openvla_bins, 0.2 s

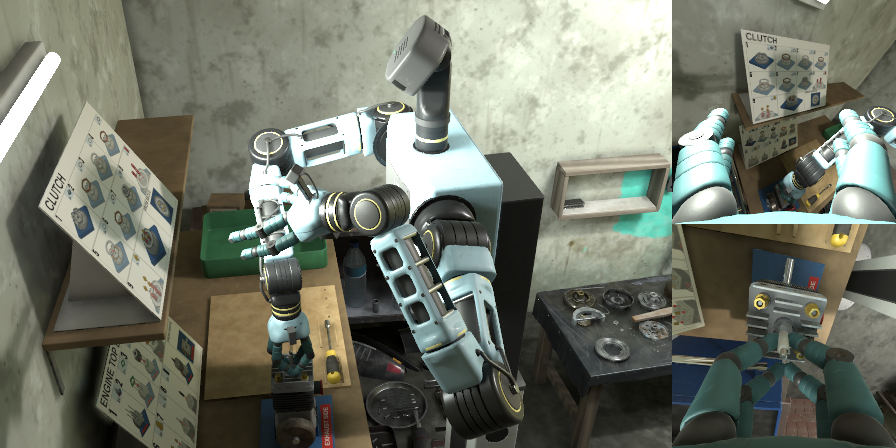R -91 297 1501, 6 88 47, 97 -16 18, 5, tips 18 -11 131, 19 10 131, -19 6 130, -19 -5 130. L -116 -12 1133, -81 3 58, 40 -69 60, 112, tips 19 66 131, 19 -66 131, -19 -66 131, -19 66 131. Base. Camera 1305, -3 -83 -55

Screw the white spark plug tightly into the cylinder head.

122 128 129 131 201 176 0 128 128 128 128 128 128 128 128 128 128 128 128 128 128 128 128 128 128 255 128 128 128 128 128 128 128 128 128 128 128 128 128 128 128
